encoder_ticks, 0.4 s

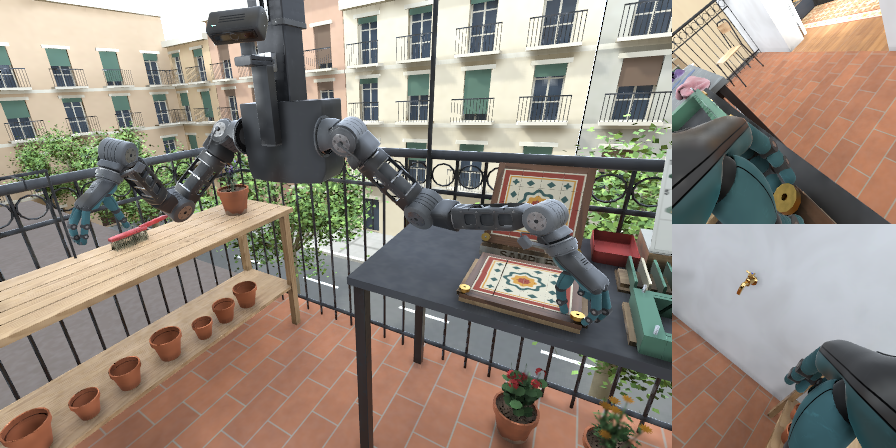R joints 33 26 -14 116 25 -104 23, 556 -244 213, 0 0 -100, 100 0 0, 96, tips 15 -12 123, 21 106 124, 4 106 125, -13 107 122. L joints -13 41 66 74 28 -69 1, 215 876 44, -1 0 -100, -47 -88 1, 30, tips 15 -26 124, 24 -71 126, 7 -72 126, -10 -40 61. Torso joints 326. Base. Camera 1009 719 533, -82 -45 -36, -46 89 -6
2425,2345,1890,3365,2331,869,2313,96,15,-12,123,21,106,124,4,106,125,-13,107,122,1897,2513,2794,2887,2367,1267,2062,30,15,-26,124,24,-71,126,7,-72,126,-10,-40,61,326,0,0,2048

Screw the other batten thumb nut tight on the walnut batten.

2424,2344,1890,3365,2331,869,2313,96,15,-12,123,21,106,124,4,106,125,-13,107,122,2085,2525,2664,2825,1926,1074,2697,34,15,-23,124,23,-72,126,7,-72,125,-10,-40,66,326,0,0,2048
